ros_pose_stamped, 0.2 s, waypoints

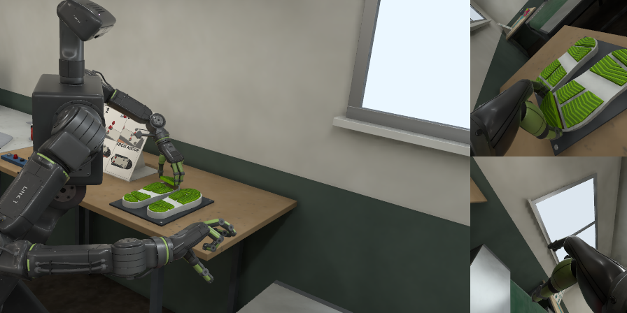R 347 -405 987, 83 -1 -56, 49 51 71, 96, tips 15 -11 123, 24 102 125, 7 104 125, -10 40 66, -22 39 60. L 365 419 861, 1 0 -100, -57 82 -1, 77, tips 14 -2 125, 24 -96 125, 6 -92 126, -10 -42 56, -22 -42 51. Base. Camera 52 -1384 1545, 29 91 -30, 96 -27 9
right_pose: {position: {x: 0.3473, y: -0.4054, z: 0.9870}, orientation: {x: 0.442, y: 0.765, z: 0.229, w: 0.409}}
right_gripper: {position: 0.0960}
right_thumb: {thumb_x: 0.0152, thumb_y: -0.0109, thumb_z: 0.1234}
right_index: {index_x: 0.0235, index_y: 0.1024, index_z: 0.1254}
right_middle: {middle_x: 0.0065, middle_y: 0.1045, middle_z: 0.1250}
right_ring: {ring_x: -0.0103, ring_y: 0.0399, ring_z: 0.0662}
right_little: {little_x: -0.0217, little_y: 0.0395, little_z: 0.0596}
left_pose: {position: {x: 0.3647, y: 0.4189, z: 0.8612}, orientation: {x: -0.296, y: 0.955, z: -0.003, w: 0.002}}
left_gripper: {position: 0.0766}
left_thumb: {thumb_x: 0.0145, thumb_y: -0.0020, thumb_z: 0.1246}
left_index: {index_x: 0.0236, index_y: -0.0957, index_z: 0.1251}
left_middle: {middle_x: 0.0060, middle_y: -0.0916, middle_z: 0.1256}
left_ring: {ring_x: -0.0100, ring_y: -0.0419, ring_z: 0.0562}
left_little: {little_x: -0.0222, little_y: -0.0419, little_z: 0.0510}
base: {forward: 0.0000, left: 0.0000, turn_left: 0.000}

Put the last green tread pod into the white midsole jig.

right_pose: {position: {x: 0.3474, y: -0.4053, z: 0.9870}, orientation: {x: 0.442, y: 0.765, z: 0.229, w: 0.408}}
right_thumb: {thumb_x: 0.0152, thumb_y: -0.0110, thumb_z: 0.1235}
right_index: {index_x: 0.0243, index_y: 0.1033, index_z: 0.1252}
right_middle: {middle_x: 0.0065, middle_y: 0.1046, middle_z: 0.1250}
right_ring: {ring_x: -0.0104, ring_y: 0.0399, ring_z: 0.0662}
right_little: {little_x: -0.0214, little_y: 0.0395, little_z: 0.0591}
left_pose: {position: {x: 0.3638, y: 0.4204, z: 0.8514}, orientation: {x: -0.296, y: 0.955, z: 0.000, w: -0.004}}
left_gripper: {position: 0.0619}
left_thumb: {thumb_x: 0.0158, thumb_y: -0.0190, thumb_z: 0.1247}
left_index: {index_x: 0.0227, index_y: -0.0837, index_z: 0.1261}
left_middle: {middle_x: 0.0061, middle_y: -0.0856, middle_z: 0.1253}
left_ring: {ring_x: -0.0100, ring_y: -0.0421, ring_z: 0.0561}
left_little: {little_x: -0.0219, little_y: -0.0419, little_z: 0.0509}
base: {forward: 0.0001, left: 0.0000, turn_left: 0.000}
